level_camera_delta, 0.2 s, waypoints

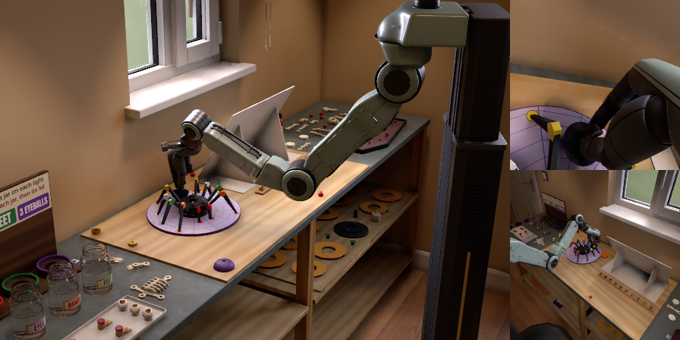R -233 896 2109, 0 100 0, -42 0 91, 0, tips 19 44 149, 22 66 150, 8 53 88, -13 48 79. Base. Camera 979, 0 37 93, 100 -1 0

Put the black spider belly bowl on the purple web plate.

R500499500t501518494i502483493m500500496r500500496 B500500500
